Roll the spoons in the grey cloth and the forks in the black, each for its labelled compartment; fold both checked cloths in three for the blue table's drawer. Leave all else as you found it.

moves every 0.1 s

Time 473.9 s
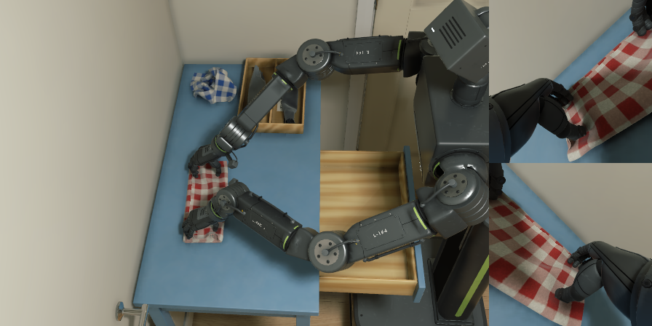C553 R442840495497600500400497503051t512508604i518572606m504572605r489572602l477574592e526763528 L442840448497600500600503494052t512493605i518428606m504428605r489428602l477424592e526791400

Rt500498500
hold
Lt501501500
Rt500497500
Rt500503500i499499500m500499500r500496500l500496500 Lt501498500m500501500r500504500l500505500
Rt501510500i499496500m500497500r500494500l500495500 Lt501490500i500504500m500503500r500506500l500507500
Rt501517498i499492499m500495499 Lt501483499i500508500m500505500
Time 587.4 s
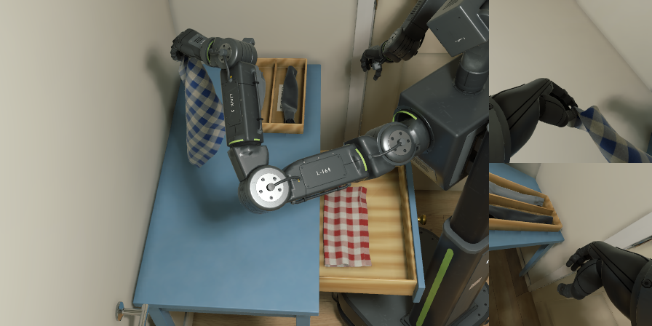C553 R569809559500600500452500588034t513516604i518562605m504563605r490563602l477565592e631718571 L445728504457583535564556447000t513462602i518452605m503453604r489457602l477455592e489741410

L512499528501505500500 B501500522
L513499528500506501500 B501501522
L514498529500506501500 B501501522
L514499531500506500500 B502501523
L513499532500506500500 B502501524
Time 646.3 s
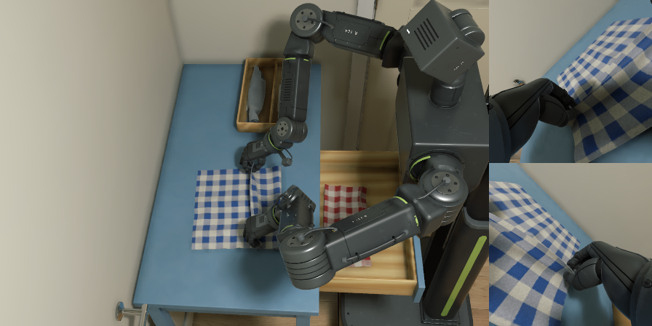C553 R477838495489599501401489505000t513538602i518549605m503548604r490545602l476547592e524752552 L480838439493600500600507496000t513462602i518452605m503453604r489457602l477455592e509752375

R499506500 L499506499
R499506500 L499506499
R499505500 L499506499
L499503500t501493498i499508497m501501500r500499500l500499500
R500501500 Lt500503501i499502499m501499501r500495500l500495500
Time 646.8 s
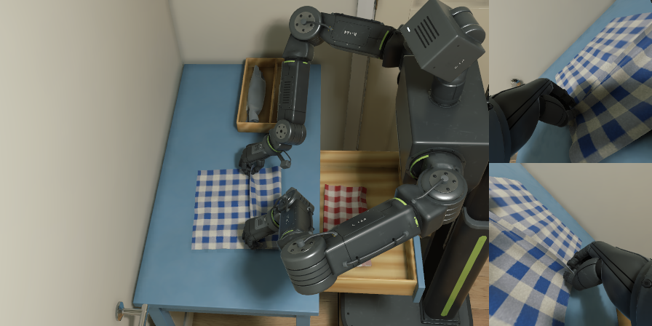C553 R476840495489599501401489505000t513538602i518549605m503548604r490545602l476547592e523754551 L479840438493600500600507496000t513462602i518452605m503453604r489456602l477454592e510756374

R500500500t501505498i499494498m500498500r500501500l500501500 L500500500t500509502i499499500m500497501r500493500
Rt500497501i500498500m500500501r500504500l500503500 Lt500510502i499498500m500497501l500494500
Rt499492503i500501501m500502501r500506500l500505500 Lt500509502
Rt499489503i500503501m500504501r500507500l500505500 Lt500505501i500497500m500497500r500497500l500496500
R500499500t499489502i500504501l501505500 L500499500t500503500r500497500
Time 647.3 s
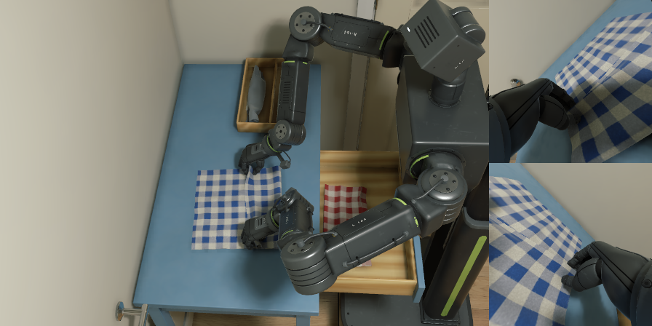C553 R476840495489599501401489505008t512530605i518550606m503551605r490551602l476552592e523754551 L479840438493600500600507496011t513473605i517449605m503449605r489449602l477447592e510756374

R499499500t500495500i500502500m500502500r500502500l501503500 L499499500i500498500m500498500l500498500
R498499500t500496500i500504500m500503500r500503500l500504500 L498499500t500503500i500497500m500497500r500496500l500497500
R497499500500500501500t500499500i500501500m500501500r500501500l500502500 L497500500
R496499500500500502500t500496500i500505500m500505500r500505500l500505500 L496500500t500504500i500496500m500496500r500496500l500496500
R496499500t500498500i500502500m500502500r500502500l500502500 L496499500m500498500r500498500
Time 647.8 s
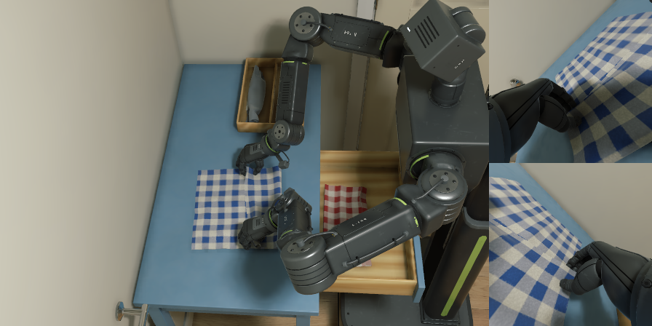C553 R475840495488599500401488505018t512524605i518555606m503555605r490555602l477557592e523754551 L477841438493600500600507496019t513477604i517445605m503445605r489444602l477443592e510756375

R496499500500500502500t500495500i500505500m500505500r500506500l500505500 L496499500t500505500i500495500m500495500r500496500l500495500
R496499500t500498500i500501500m500501500r500501500l500501500 L497499500i500498500m500498500r500498500l500498500
R497499500500500502500t501494500i500505500m500505500r500505500l500505500 L497500501t500505500i500495500m500495500r500495500l500495500
Lt500504500
Rt501495500 Lt500504500
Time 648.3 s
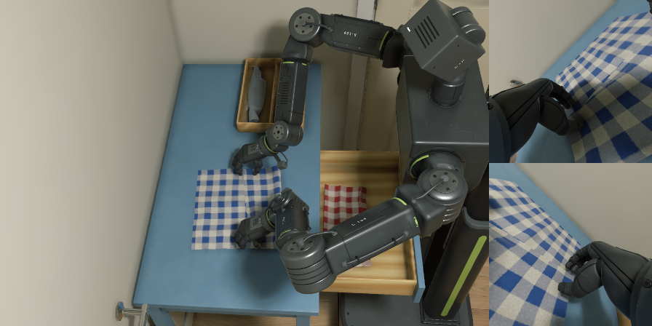C553 R473840495486599500401486505030t513518605i518560606m503560605r490561602l477562592e523754551 L476840439493600500600507496031t512482604i517439605m503439605r489439602l476437592e510756375

hold
Rr500501500
hold
Lt501501500
hold
R499495500r500499500 L502499499t501500500i500501500
R496487500500500499500 L504498498500500499500
R493479500500500498500t500501500 L506497498500500498500t500498500r500504500l500504500
R492474500500500497500 L507496498t500492499i500504499m500502500r500506500l500506500
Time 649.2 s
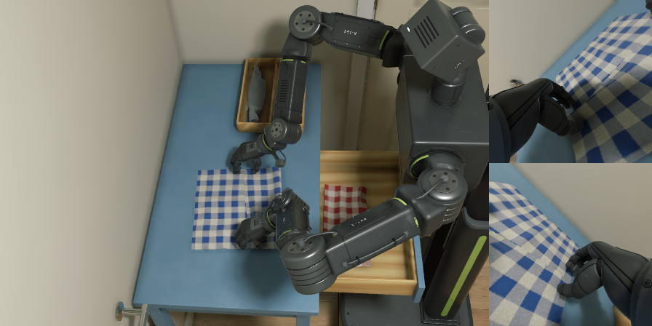C553 R472837495487599501401487505033t513516605i518561606m503561605r490561602l477563592e523752551 L477840438494600500600506496032t513483604i517439605m503439605r489439602l476437592e510756374

R494478500500500497500t500502500 L506496499500500498500t500498500i500501500m500501500r500503500l500503500
R496486500 L504497499t500501500i500499500r500498500l501498500
hold
R500498500 Li500499500l500497500
Ll500499500
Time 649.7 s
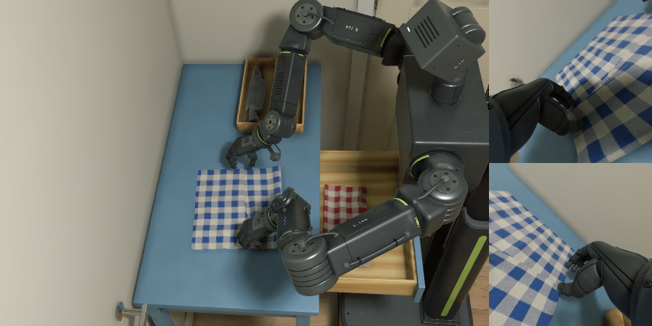C553 R470831495490599500401490505031t513518605i518561606m503561605r490561602l477563592e523748551 L478839438496600500600504496030t513482604i517439605m503440605r489439602l477437592e510755373

hold
Lt500498500i500502500m500502500r500502500l500502500
Lt500497500i500501500m500501500
Lt500492499i500504500m500502500
Lt500499500i500501500m500500501
Lt500495500i500503500m500502500r500502500l500502500
Lt500501501
Lt500498500l500502500
Lt501493498i500505499m500503499
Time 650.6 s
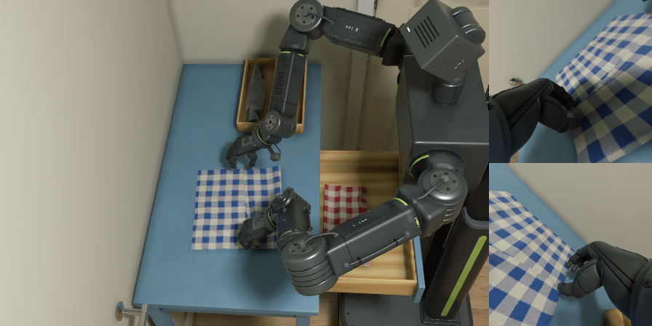C553 R470831495490599501401490505031t513518605i518561606m503561605r490561602l477563592e523748551 L478839438496600500600504496021t513477604i517444605m503443605r489443602l477441592e510755373

Lt500499500i500502500m500502500r500503500l500503500
Lt500499500i500501500m500501500
Lt500496499i500502500m500501500
Lt500501500i500499500m500499500
Lt500496500i500502500m500501500r500502500l500502500
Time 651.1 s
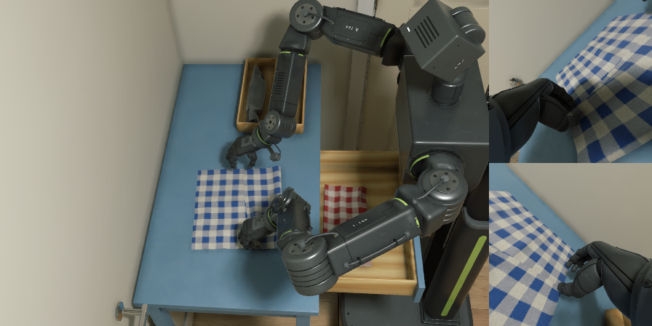C553 R470831495490599501401490505031t513518605i518561606m503561605r490561602l477563592e523748551 L478839438496600500600504496014t513472604i517447605m503445605r489446602l477445592e510755373

Lt499503501m500501500
Lt500501500i500501500m500501500
Lt500495498i500504499m500502499
Lt500501500i500499500m500500501
Lt500496500i500501500m500501500
Lt501493498i500503499m500501499
Lt501488496i500506498m500503498
